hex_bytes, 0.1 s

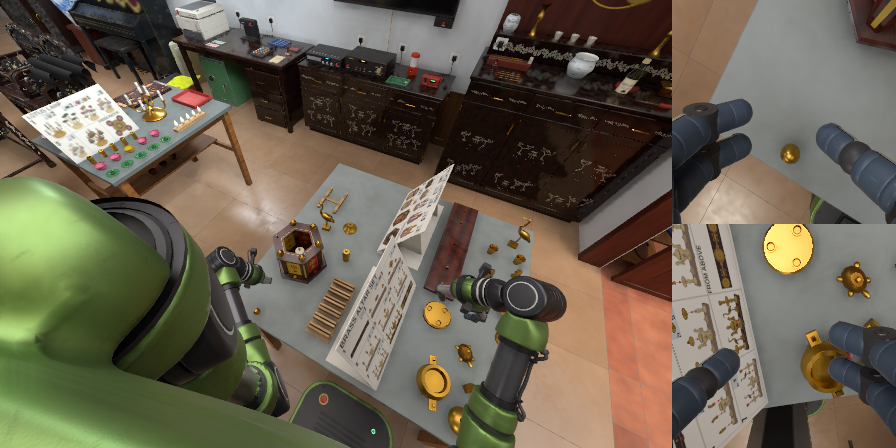R 315 674 246, 10 99 14, 84 0 -55, 53, tips 0 -36 145, 12 35 146, -12 34 146. L -289 857 403, -17 94 29, 98 20 -7, 38, tips 0 28 145, 12 -27 146, -12 -27 146. Base. Head 28 53. Camera 1820, 0 80 61, 100 0 0

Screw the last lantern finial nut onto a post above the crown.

80080080080080080093A8008008008008008008008008007697C683F7CE734617B25800800800800800800800800800800800800800800
